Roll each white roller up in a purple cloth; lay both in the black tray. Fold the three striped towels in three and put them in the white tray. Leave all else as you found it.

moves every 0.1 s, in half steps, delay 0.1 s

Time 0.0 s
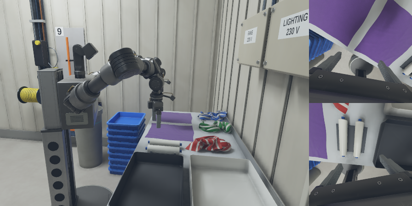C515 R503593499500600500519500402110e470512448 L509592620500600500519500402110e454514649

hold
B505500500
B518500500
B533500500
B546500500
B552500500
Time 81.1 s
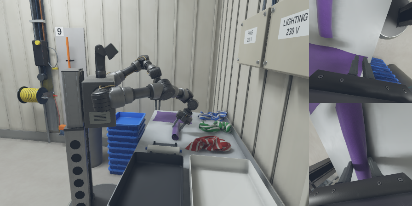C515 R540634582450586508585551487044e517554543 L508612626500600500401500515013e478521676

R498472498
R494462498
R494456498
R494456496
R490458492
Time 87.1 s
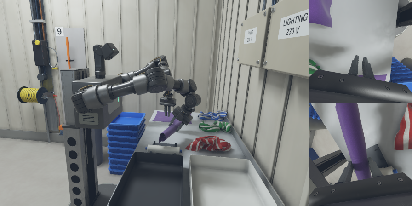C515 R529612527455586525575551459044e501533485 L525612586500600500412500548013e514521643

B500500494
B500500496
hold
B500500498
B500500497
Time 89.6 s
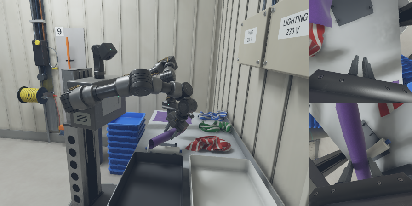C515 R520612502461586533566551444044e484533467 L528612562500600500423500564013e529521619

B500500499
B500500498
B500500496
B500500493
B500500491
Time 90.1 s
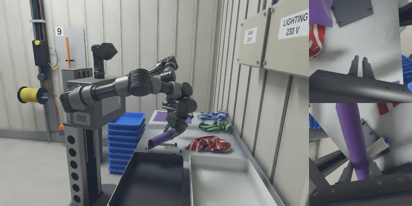C515 R519612501462586533565551444044e483533466 L528612560500600500424500565013e529521618

B500500489
B500500487
B500500485
B500500484
B500500484
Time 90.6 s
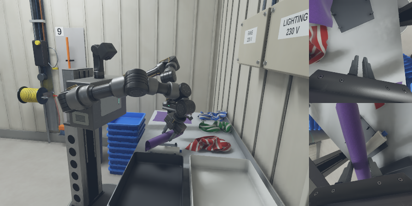C515 R517611496463586535562551441044e478533462 L528612555500600500427500569013e532521611

B500500483
B500500483
B500500483
B500500483
B500500484
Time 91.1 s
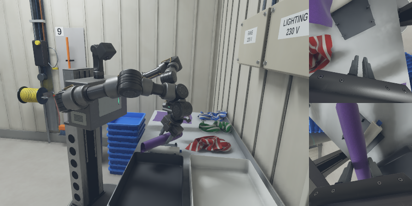C515 R512611489466586538559551437044e472533458 L527612547500600500432500573013e535521603

B500500485
B500500486
B500500488
B500500490
B500500492
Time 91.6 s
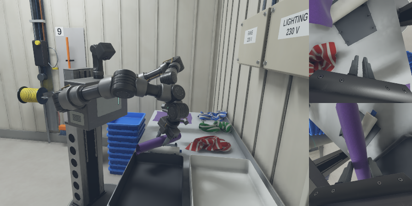C515 R509612483468586539555551434044e467533455 L526612540500600500436500577013e537521597

B500500494
B500500496
hold
B500500496
B500500492
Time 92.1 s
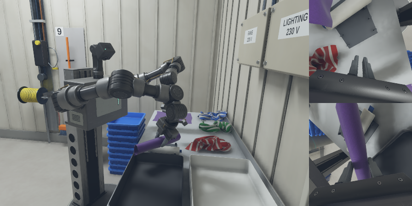C515 R507612482468586540554551433044e465533454 L526612538500600500437500578013e538521595

B500500488
B500500488
B500500490
B500500494
hold
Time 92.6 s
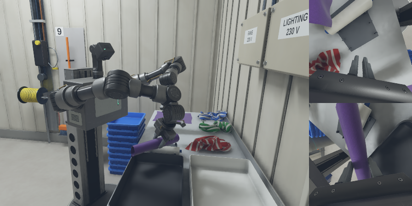C515 R504612478470586541551551431044e461533451 L525612533500600500440500580013e539521590

R500498502
hold
hold
hold
hold
R498498494498498498500
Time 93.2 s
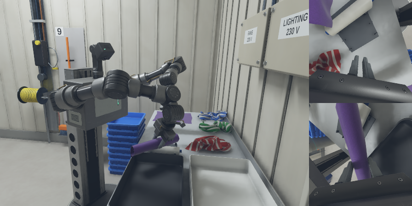C515 R504611478470586541551551431044e461533451 L525612533500600500440500580013e539521590

R496498488496494494500
R491500476494490490500
R487500466492484488500
R486500455490480486500
R486500451488476486500
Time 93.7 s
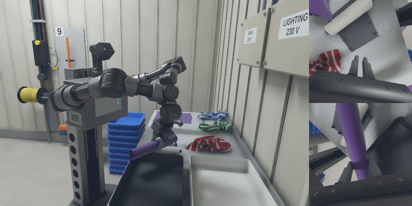C515 R502612471474591533563542435044e457530447 L525612533500600500440500580013e539521590

R484502447488474486500
R482500445488472488500
R482500445488472490500
R482502447490474492500
R482502449492474494500
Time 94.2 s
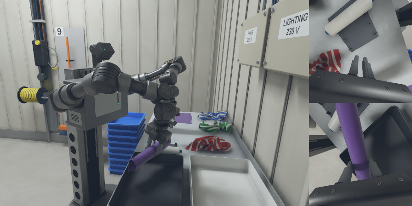C515 R498613457478596518581529449044e452525443 L525612533500600500440500580013e539521590

R482504449494474498500
R482502447496472498500
R482504443496470498500
R480504443496470500500
R478506443498472500500e492502490
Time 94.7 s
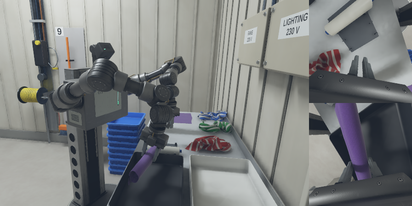C515 R493614443476597509592525469044e450522441 L525612533500600500440500580013e539521590

R480506449498476500500
R482508453498480500500
R483508463498484502500e496510488
R485508471498488502500e496514486
R489510480500494504500
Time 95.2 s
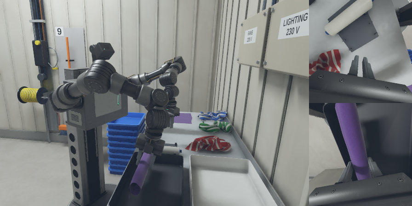C515 R489617432475597504596526485044e448525438 L525612533500600500440500580013e539521590

R491512484500498506500
R492516490502500508500
R492518492502500510500
R492520494502500510500
R492520494502500512500
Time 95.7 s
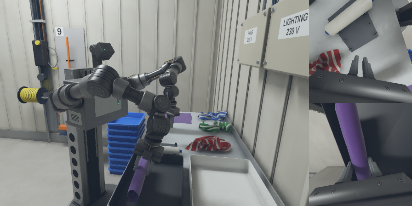C515 R487621429468595505594533486044e452529439 L525612533500600500440500580013e539521590

R492520496502500512500
R492520500502500510500
R492518500500500510500
R490518500500500510500
R490518502502500510500
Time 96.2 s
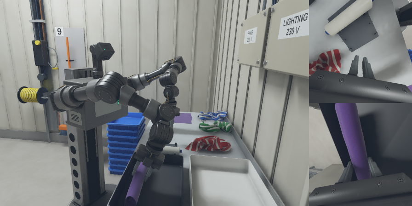C515 R485627428459591506590542487044e458536444 L525612533500600500440500580013e539521590

R490520504502500508500
R490518504502500508500
R490514502500500506500
R490510502500500504500
R488508502
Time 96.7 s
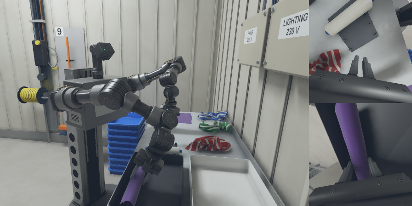C515 R482631429454588507587547487044e460542445 L525612533500600500440500580013e539521590

R488506504500500502500
R488506504
R490504502500500502500
R490504502
R492502502
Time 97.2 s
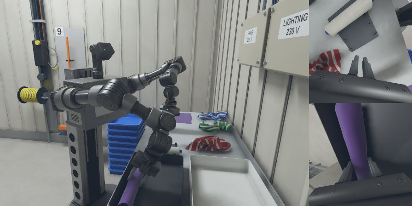C515 R480633429452588507587548487044e459542443 L525612533500600500440500580013e539521590

R494502502
hold
hold
hold
R498502500502500502510
R500502500
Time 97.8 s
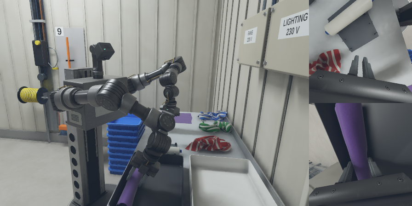C515 R479633429452587507587548487044e459542442 L525612534500600500440500580013e539521590

R500502500500500500500
hold
hold
R500498500
hold
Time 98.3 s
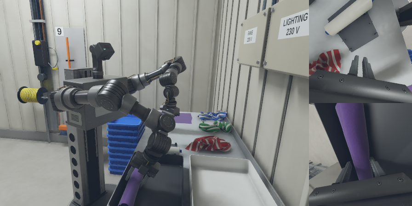C515 R479633429452587507587549487054e459543442 L525612533500600500440500580013e539521590

hold
hold
R502492500500500498500
R506486498500500496500
R510476498498500494500
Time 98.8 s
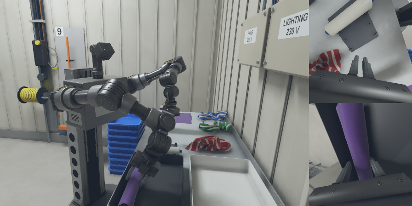C515 R480632429453588507587547487054e458541442 L525612533500600500440500580013e539521590

R512470498498500492500
R514466498498500490500
R514466498498502490500
R514468502496504488500e478464489 L500500502
R514470506496506488500 L500500504
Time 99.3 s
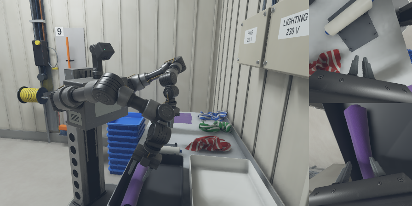C515 R483624429461592506591539485054e454534440 L525612534500600500440500580013e539521590

R508480504496504490500
R504492502498502496500
hold
hold
hold
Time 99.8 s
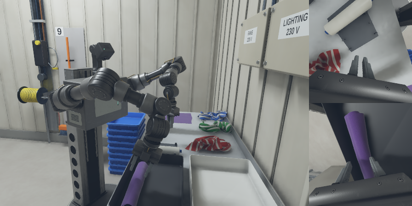C515 R484622430465593505592535483054e452531438 L525612534500600500440500580013e539521590

R506486510496508492514 L500498508500500500527
R513474520492518486500 L502498514
R519466529491524482500 L501498520
R519472533491526482500 L501498522
R521478535491528484500 L505500526
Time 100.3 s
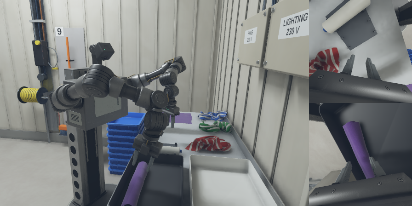C515 R488616435476597504592523467054e445526434 L525611537500600500440500580040e540521594

R519486535492528486500 L505500528
R519492537494526490500e496488502 L505498532
R519498539494526494500e502484512 L505498534
R519500543494526494500e510492514 L505498536
R520502545496528494500e512502510 L505500538
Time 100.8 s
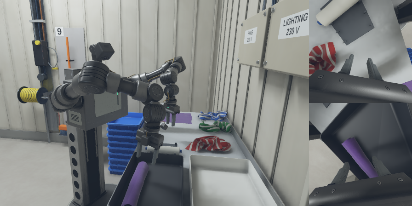C515 R493614445486599502583513445068e444524434 L527611546500600500440500580040e540522602

R522504549496532494500 L505498538
R522506553496534496500 L505498536
R524506557496534496500 L505498536
R524504559496534496500 L505498538
R524504561496534494500e523504525 L505498536
